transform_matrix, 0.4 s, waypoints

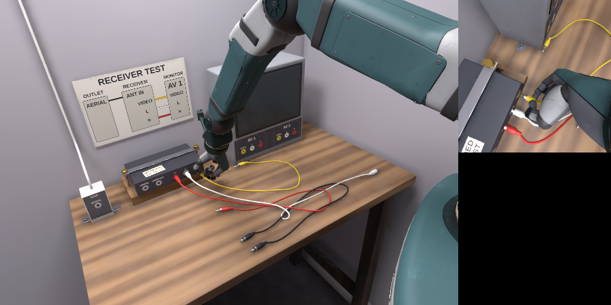R 702 -159 40, 63 39 -67, -32 -66 -68, 0, tips 19 35 106, 19 56 108, 6 45 63. Camera 151 368 568, 54 -66 -52, -80 -59 -8
matrix: 0.707 -0.317 0.632 0.702 -0.642 -0.663 0.386 -0.159 0.296 -0.679 -0.672 0.040; gripper: 0.000; thumb: 0.019 0.035 0.106; index: 0.019 0.056 0.108; middle: 0.006 0.045 0.063

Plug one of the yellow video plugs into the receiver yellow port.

matrix: 0.706 -0.317 0.633 0.706 -0.642 -0.663 0.385 -0.161 0.298 -0.678 -0.672 0.040; thumb: 0.020 0.053 0.094; index: 0.022 0.038 0.096; middle: 0.006 0.045 0.064
